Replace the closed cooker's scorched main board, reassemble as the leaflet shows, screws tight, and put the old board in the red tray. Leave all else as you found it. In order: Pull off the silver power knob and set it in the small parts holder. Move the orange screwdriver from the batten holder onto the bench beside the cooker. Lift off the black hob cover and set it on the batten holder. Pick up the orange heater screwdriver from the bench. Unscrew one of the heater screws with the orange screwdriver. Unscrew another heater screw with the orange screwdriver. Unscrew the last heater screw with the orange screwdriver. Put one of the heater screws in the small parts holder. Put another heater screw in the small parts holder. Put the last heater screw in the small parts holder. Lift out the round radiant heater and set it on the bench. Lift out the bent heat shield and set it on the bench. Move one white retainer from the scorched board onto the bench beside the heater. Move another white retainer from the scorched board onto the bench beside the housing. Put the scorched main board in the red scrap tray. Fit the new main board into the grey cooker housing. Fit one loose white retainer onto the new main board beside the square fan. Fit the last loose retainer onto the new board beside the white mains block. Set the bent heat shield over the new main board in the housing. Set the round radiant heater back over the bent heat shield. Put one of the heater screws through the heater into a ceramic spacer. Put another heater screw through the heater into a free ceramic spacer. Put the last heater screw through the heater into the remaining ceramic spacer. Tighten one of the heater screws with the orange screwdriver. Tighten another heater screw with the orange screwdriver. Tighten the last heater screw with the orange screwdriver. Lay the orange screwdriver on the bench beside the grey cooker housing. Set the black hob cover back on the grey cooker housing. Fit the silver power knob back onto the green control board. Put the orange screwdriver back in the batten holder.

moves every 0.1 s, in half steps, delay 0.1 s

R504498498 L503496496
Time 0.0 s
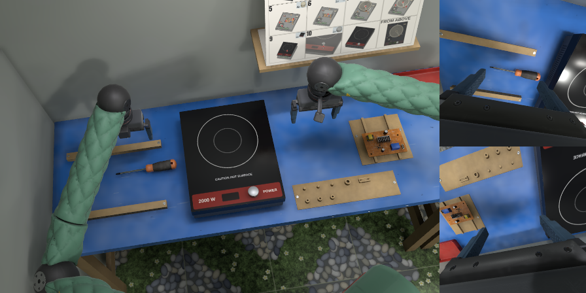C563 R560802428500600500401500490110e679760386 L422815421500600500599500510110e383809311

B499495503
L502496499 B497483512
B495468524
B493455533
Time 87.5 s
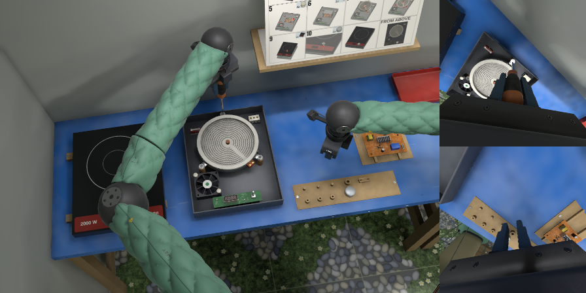C563 R574825410500600500544500590017e699766392 L491803457500600500586500551029e437756342

L502498499500602500500
L501494497500602500500
L503496496500604500500
L501496497500602500500e511488512
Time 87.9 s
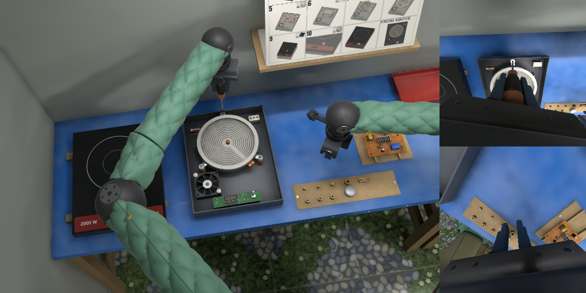C563 R574825410500600500544500590017e698766392 L491803457500600500598500478029e436752342

L503496496500600500500
L503496496500602500500
L503496496500602500500
L501496497500604500500e512490514
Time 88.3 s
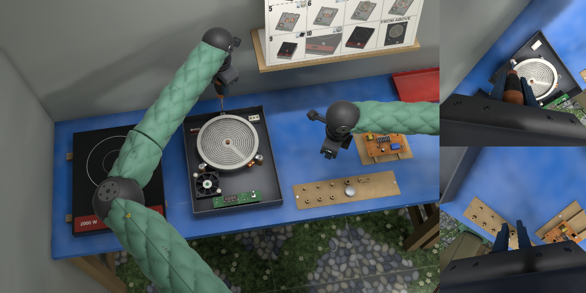C563 R574825410500600500544500590017e699766392 L492803457500600500558500418029e435750343

L500496496500602500500
L500496496500602500500
L502496495500604500500e510490511
L502498495500596500500
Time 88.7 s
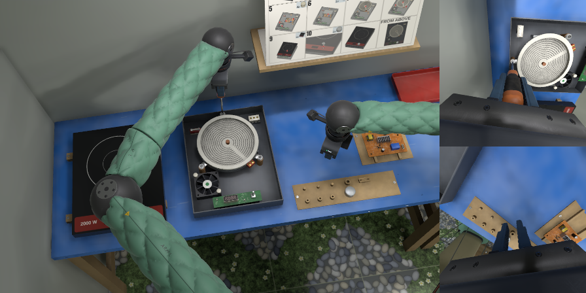C563 R574825410500600500544500590017e699766392 L492803457500600500487500401029e434747343

L500504496500560500500
L501512497500520500500
L500508500500486500500
L499504498500462500500
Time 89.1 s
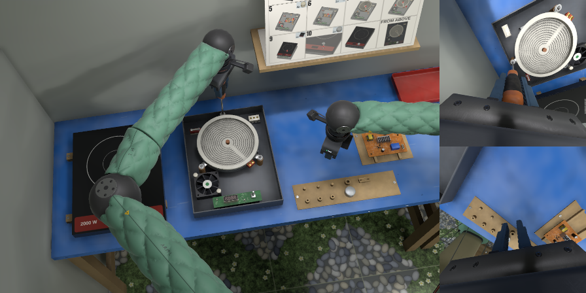C563 R574825410500600500544500590017e699766392 L492804456500600500453500412029e434746343

L499504498500432500500
L499504498500410500500e516516510
L497504499500398500500
L497504499500396500500
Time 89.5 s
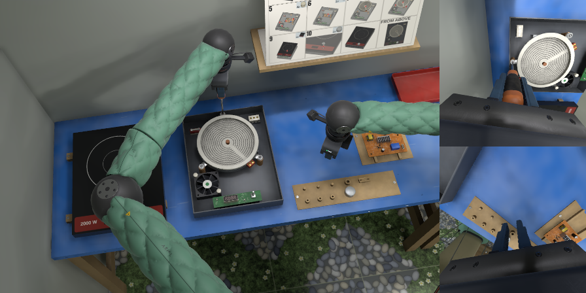C563 R574825410500600500544500590017e698766392 L492804457500600500503500400029e435747343

L497504499500396500500e518522509
L497504499500396500500
L496504497500396500500e515518508
L498504496500396500500
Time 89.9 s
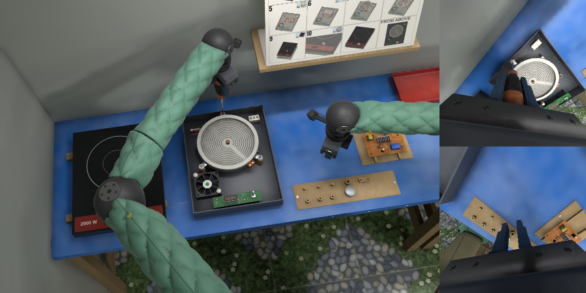C563 R574825410500600500544500590017e698765392 L492804457500600500569500428029e436750343

L498504496500394500500
L498504496500394500500e518522509
L496504497500394500500
L496504496502396499500
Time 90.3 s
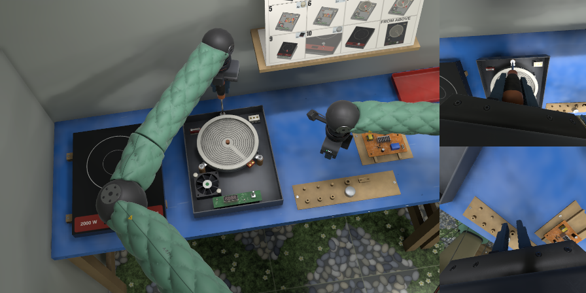C563 R574825410500600500544500590017e698766392 L492804457499600500599501486029e436753343

L497504495502394499500e514524506
L497504495500394500500
L498504496499394498500
L498504496500402500500e519524506
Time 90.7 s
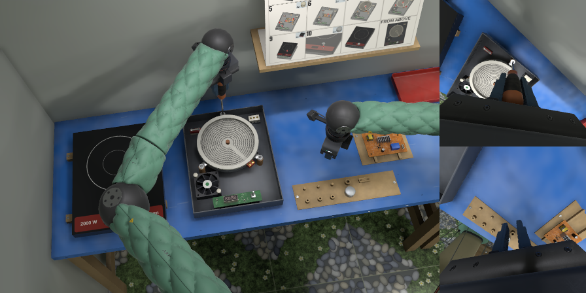C563 R574825410500600500544500590017e698766392 L491804457499600500576501564029e437756342

L500504496502438499500
L500504496502474499500
hold
hold
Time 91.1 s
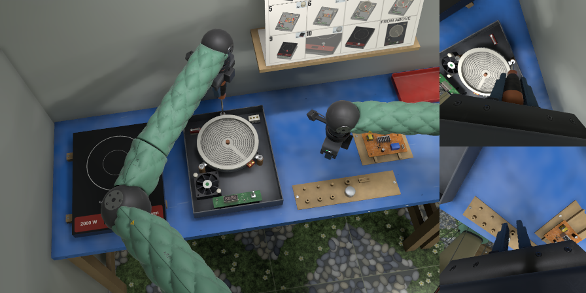C563 R574825410500600500544500590017e698766392 L491804457499600500548500588029e437759342

L499496498
L499488498500502500500
L499486498500516500500
L501490497500536500500
L500494496500564500500e508486512
